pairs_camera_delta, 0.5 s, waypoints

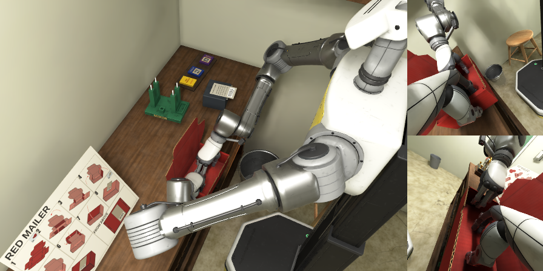R 20 140 1386, -3 62 79, -70 55 -46, 51, tips 13 17 134, 26 84 135, 7 84 135, -11 43 72. L -32 228 1298, -7 60 80, -45 70 -56, 11, tips 16 -36 133, 24 -63 134, 7 -63 134, -11 -46 61. Base. Camera 2014, 2 -62 -79

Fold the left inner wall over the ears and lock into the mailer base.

R: position x=+4 y=+8 z=+11 rotation rx=-0.1 ry=+0.5 rz=+0.2 grip=+4 thumb thumb_x=+0 thumb_y=+0 thumb_z=+0 index index_x=+0 index_y=+6 index_z=+1 middle middle_x=+0 middle_y=+2 middle_z=+1 ring ring_x=+0 ring_y=+0 ring_z=+0 | L: position x=+2 y=-8 z=-3 rotation rx=+0.2 ry=+0.1 rz=+0.0 grip=-10 thumb thumb_x=+0 thumb_y=-28 thumb_z=-12 index index_x=+0 index_y=+6 index_z=-2 middle middle_x=+0 middle_y=+8 middle_z=-4 ring ring_x=+0 ring_y=-1 ring_z=-1 | base forward=+0 left=+0 turn_left=+0.0
